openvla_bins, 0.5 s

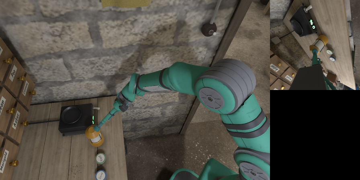R -184 185 856, -64 68 36, 76 52 38, 0. Camera 929, -1 -60 -80

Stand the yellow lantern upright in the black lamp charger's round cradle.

93 73 104 128 133 137 0
